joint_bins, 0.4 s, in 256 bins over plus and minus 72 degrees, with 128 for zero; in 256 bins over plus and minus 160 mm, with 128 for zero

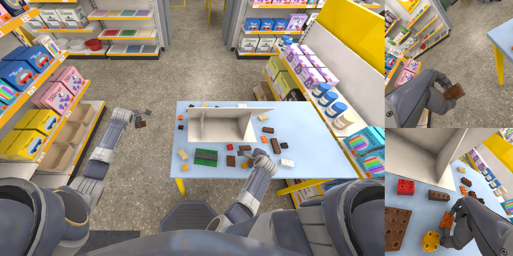R joints 88 -21 -46 93 -6 -43 -16, 391 -333 763, 0 0 -100, 87 -50 0, 19, tips 17 22 107, 17 69 108, 6 43 71, -10 40 64, -21 39 57. L joints 48 34 -59 72 13 -58 28, 585 313 844, -1 0 -100, -96 -28 1, 25, tips 14 -27 124, 23 -67 125, 6 -67 125, -10 -43 56, -22 -41 51. Torso joints 665. Base. Head 0 56. Camera 104 1 1514, 56 0 -83, 0 -100 0

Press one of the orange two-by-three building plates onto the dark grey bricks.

127 127 127 137 126 120 129 44 128 125 128 128 131 129 128 128 124 128 128 125 128 128 127 128 128 128 128 128 128 128 28 128 128 128 128 128 128 128 128 128 128 128 128 128 128 128 128 128 128 128 128 128
